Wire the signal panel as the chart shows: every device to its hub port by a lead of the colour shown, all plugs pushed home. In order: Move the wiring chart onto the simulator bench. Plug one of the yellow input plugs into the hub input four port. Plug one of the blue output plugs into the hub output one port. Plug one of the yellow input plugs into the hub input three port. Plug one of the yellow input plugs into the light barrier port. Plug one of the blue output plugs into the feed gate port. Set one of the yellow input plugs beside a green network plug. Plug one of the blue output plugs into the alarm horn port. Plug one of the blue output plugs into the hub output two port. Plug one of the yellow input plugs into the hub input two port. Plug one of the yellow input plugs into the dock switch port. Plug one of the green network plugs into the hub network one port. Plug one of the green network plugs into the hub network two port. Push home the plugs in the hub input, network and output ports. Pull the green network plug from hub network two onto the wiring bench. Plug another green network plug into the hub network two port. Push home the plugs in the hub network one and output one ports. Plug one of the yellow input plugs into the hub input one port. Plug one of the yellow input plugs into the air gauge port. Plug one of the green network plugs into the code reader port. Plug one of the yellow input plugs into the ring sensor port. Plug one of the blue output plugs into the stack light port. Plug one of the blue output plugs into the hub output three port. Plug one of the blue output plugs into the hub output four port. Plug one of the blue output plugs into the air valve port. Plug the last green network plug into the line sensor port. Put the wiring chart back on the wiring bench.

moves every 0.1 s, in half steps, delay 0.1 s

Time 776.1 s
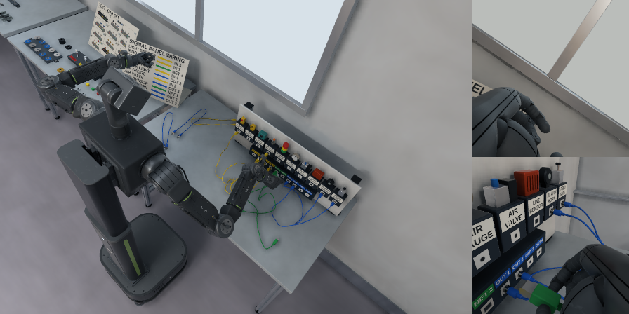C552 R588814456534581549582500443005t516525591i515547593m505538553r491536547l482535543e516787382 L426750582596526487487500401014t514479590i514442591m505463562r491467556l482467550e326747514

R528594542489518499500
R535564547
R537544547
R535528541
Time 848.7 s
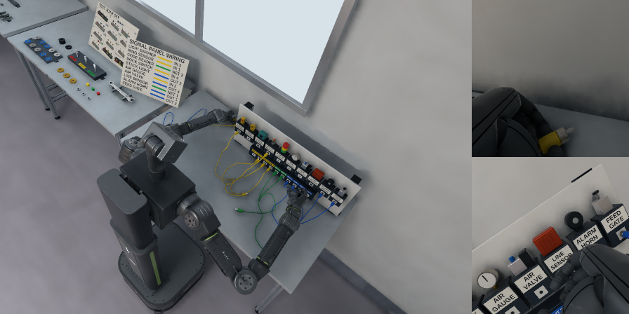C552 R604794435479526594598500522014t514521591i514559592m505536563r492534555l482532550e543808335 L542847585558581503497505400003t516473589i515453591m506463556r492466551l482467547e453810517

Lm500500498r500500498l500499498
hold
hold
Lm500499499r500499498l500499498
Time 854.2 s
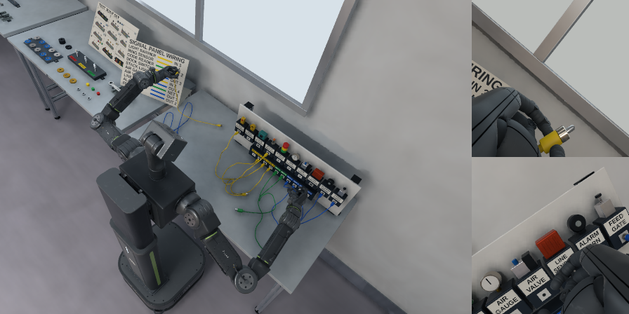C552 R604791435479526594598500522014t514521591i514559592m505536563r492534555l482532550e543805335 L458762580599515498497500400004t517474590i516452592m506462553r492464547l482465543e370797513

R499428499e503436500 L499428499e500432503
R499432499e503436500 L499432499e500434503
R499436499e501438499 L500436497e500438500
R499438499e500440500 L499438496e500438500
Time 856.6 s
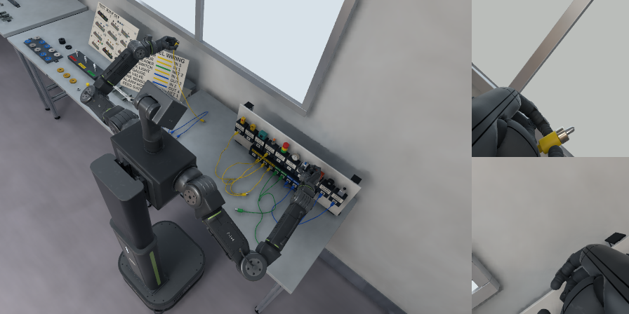C552 R604749435479526594598500522014t514521591i514559592m505536563r492534555l482532550e543763335 L458720580599515497497500400004t516473590i515452592m506462553r492464547l482465543e370755513

hold
hold
hold
hold
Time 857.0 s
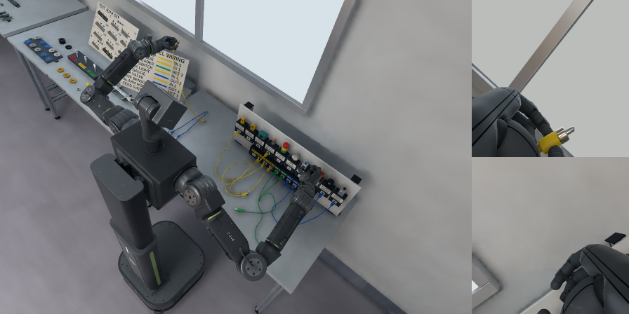C552 R604749435479526594598500522014t514521591i514559592m505536563r492534555l482532550e543763335 L458720580599515498497500400004t516473590i515452592m506462553r492464547l482465543e370755513

hold
hold
hold
hold
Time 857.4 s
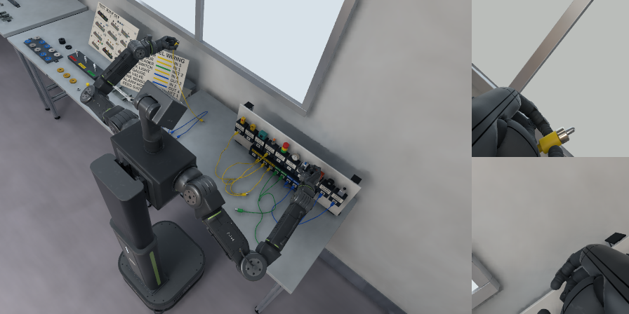C552 R604749435479526594598500522014t514521591i514559592m505536563r492534555l482532550e543763335 L458720580599515498497500400004t516473590i515452592m506462553r492464547l482465543e370755513

hold
hold
hold
hold
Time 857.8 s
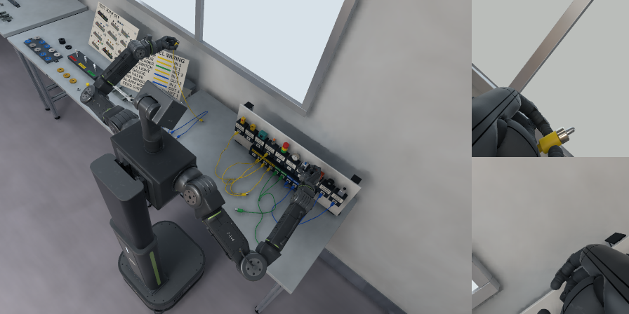C552 R604749435479526594598500522014t514521591i514559592m505536563r492534555l482532550e543763335 L458720580599515498497500400004t516473590i515452592m506462553r492464547l482465543e370755513

hold
hold
hold
hold
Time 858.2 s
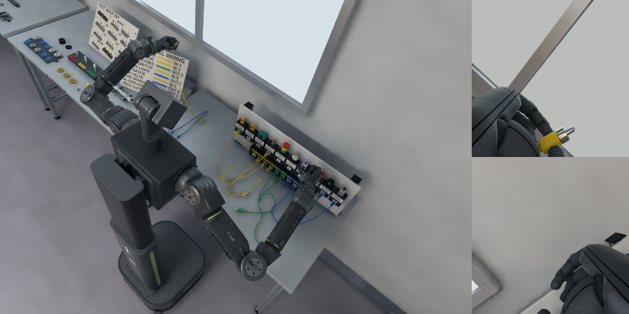C552 R604749435479526594598500522014t514521591i514559592m505536563r492534555l482532550e543763335 L458720580599515497497500400004t516473590i515452592m506462553r492464547l482465543e370755513

hold
hold
hold
hold
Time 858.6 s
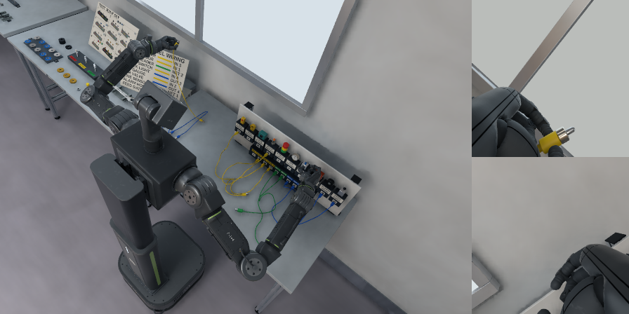C552 R604749435479526594598500522014t514521591i514559592m505536563r492534555l482532550e543763335 L458720580599515498497500400004t516473590i515452592m506462553r492464547l482465543e370755513

hold
hold
hold
hold
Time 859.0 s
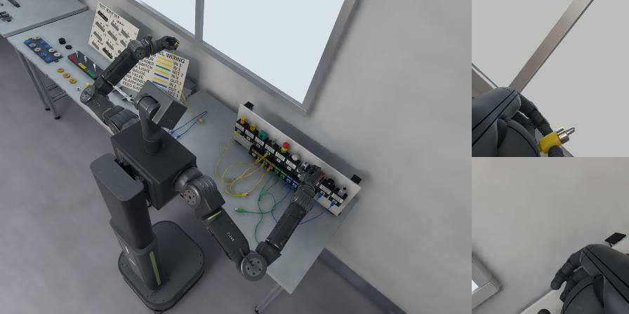C552 R604749435479526594598500522014t514521591i514559592m505536563r492534555l482532550e543763335 L458720580599515497497500400004t516473590i515452592m506462553r492464547l482465543e370755513

hold
hold
hold
hold
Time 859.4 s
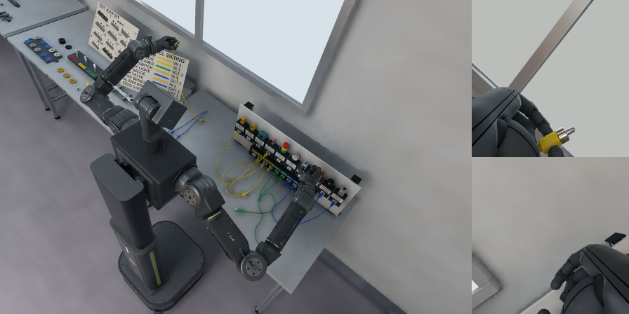C552 R604749435479526594598500522014t514521591i514559592m505536563r492534555l482532550e543763335 L458720580599515497497500400004t516473590i515452592m506462553r492464547l482465543e370755513

hold
hold
hold
hold
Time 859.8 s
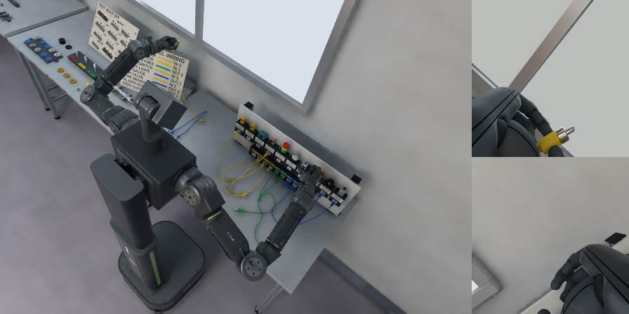C552 R604749435479526594598500522014t514521591i514559592m505536563r492534555l482532550e543763335 L458720580599515497497500400004t516473590i515452592m506462553r492464547l482465543e370755513

L497462494496498498500
L499424493492498497500
L499390490490496495500
L499378487489496494500i501506497
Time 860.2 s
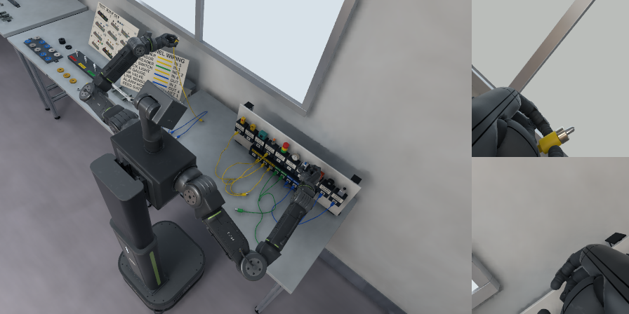C552 R604749435479526594598500522014t514521591i514559592m505536563r492534555l482532550e543763335 L458714580599515498498498400004t516473590i515452592m506462553r492464547l482465543e369752514

L498374486489494494500t501493497i502507496
L496372487489494494500t501492496i502509495e470332476
L495372488489494494500t501490496
L496372487488494492500t501489495i501510494
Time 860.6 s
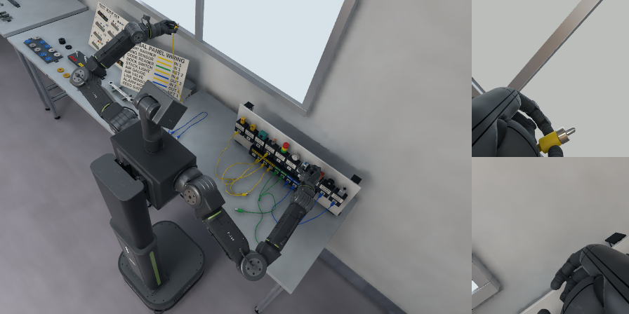C552 R604749435479526594598500522014t514521591i514559592m505536563r492534555l482532550e543763335 L458695578599512499500492400003t515473590i516453592m506462553r492464547l482465543e366731514

L499372487489494491500i501511493
L502374487489496491500t502489495
L502390490493496493500
L502412490495498494500
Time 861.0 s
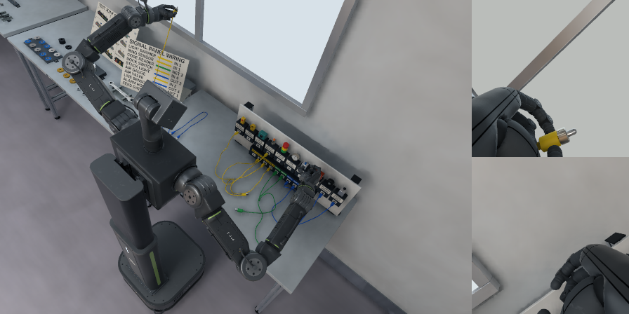C552 R604749435479526594598500522014t514521591i514559592m505536563r492534555l482532550e543763335 L458676577600508501503485401003t515473590i518453591m506462553r492464547l482465543e366709509

L499442493496498496500
hold
Lt502491496i499510494
Lt502494498i498507497
